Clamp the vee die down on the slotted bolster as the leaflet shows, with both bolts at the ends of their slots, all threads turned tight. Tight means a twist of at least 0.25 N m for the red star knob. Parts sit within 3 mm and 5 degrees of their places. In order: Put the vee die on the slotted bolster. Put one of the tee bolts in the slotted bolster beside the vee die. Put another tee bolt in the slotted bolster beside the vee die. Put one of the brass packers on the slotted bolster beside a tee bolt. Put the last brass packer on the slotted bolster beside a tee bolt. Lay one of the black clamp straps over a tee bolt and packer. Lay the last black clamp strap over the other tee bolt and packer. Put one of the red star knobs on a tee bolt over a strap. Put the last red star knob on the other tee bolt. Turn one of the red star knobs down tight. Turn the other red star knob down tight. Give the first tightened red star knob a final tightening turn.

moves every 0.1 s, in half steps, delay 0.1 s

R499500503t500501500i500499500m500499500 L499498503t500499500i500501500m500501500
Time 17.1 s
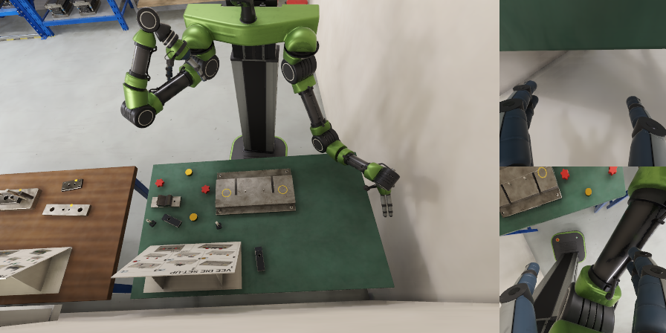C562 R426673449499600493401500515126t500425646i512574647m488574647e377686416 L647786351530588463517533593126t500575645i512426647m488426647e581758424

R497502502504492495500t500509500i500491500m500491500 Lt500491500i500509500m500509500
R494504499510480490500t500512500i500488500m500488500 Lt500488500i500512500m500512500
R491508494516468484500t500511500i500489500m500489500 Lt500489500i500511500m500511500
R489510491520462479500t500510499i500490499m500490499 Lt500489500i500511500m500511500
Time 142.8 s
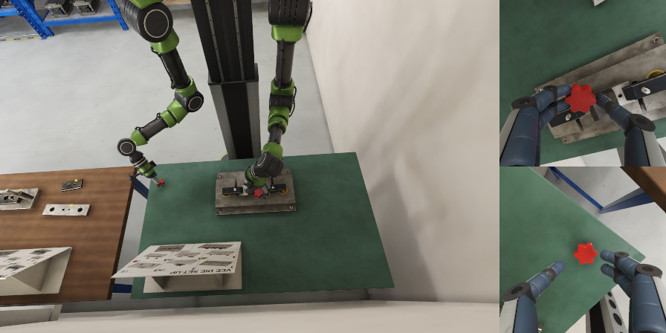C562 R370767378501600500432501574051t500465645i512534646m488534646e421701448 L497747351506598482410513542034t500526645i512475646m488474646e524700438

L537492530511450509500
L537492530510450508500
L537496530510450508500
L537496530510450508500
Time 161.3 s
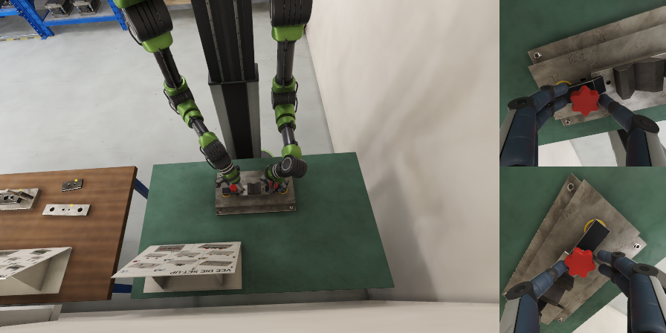C562 R468757364500600500427500569045t500468645i512530646m488531647e411700450 L515757363500600501405500531046t500532645i512469647m488469647e526701443

R457500486500468500500t500500501i500501501 L532500536499468498500
R453500481500468500500t500503500 L533500541499468498500
R454500486501468502500t500506500 L534500535499468498500t500493500
R458502495501468502500t500508499 L535500522499468498500t500491499
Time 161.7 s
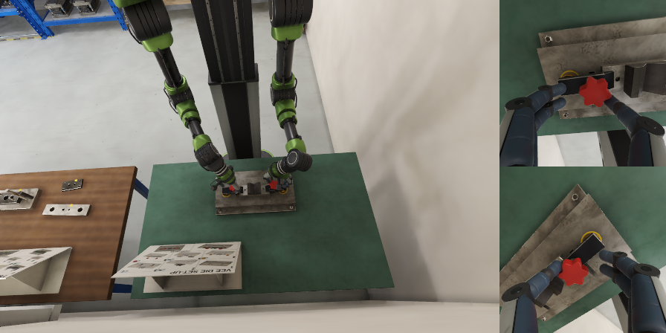C562 R462757362501600499416501555054t500461646i512532647m488532647e412700451 L520757367500600501401500514055t500540646i512467647m488468647e526701450

R464500508501468502500t500509499 L534500508500468500500t500490499
R474500518500468500500t500508499 L533500492500468500500t500490499
R483500528500468500500 L527498479500468500500t500492499
R496500534500466500500 L517498469499466498500
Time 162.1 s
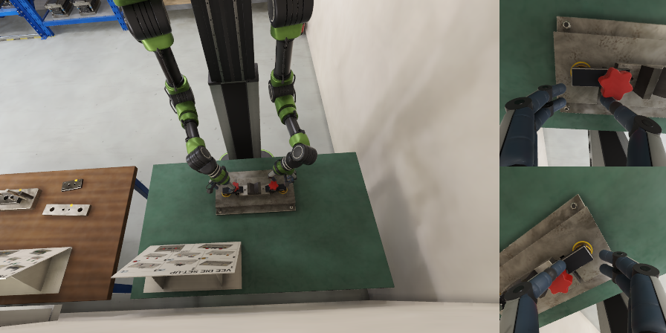C562 R456757362500600500408500540048t500467645i512532647m488532647e413700451 L525758370500600501400500496048t500533645i512467647m488468647e524701454

R506502537500466500500 L506498459499466498500
R519502535501466502500t500497501 L493500458499466498500t500505501
R528502530501466502500t500493501 L482500464499466498500t500509502
R534502521501466502500t500491502 L474502472499466498500t500511502
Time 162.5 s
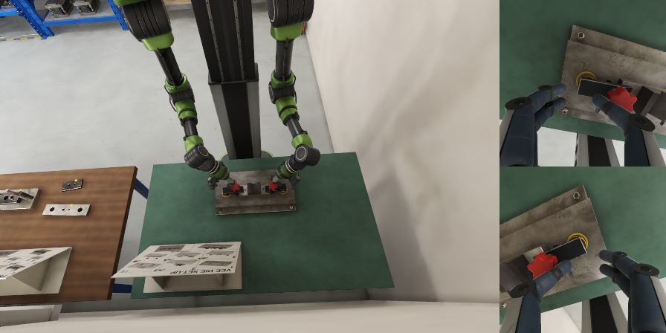C562 R456757367500600499403501522039t500476644i512532647m488532647e412700453 L527757365500600501402500478038t500523643i512467647m488468647e525701452

R536502507500468500500t500489502 L467502484500468500500t500512502
R536500492500472500500t500487502 L464502498500474500500t500512502
R533500480500478500500t500487501 L465500512500482500500t500510501
R526498470500484500500t500490501 L467500523t500508501
